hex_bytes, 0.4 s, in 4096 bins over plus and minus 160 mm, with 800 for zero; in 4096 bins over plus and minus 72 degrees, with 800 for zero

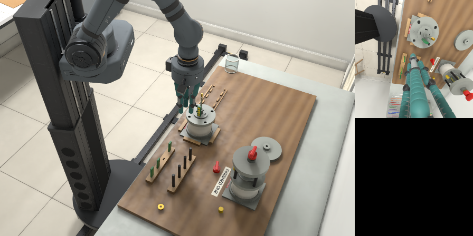R 29 867 888, -1 100 0, 86 1 51, 24. Base. Camera 1070, 0 72 70, 100 0 0

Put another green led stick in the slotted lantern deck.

7945B498F814814B90CB3800800800
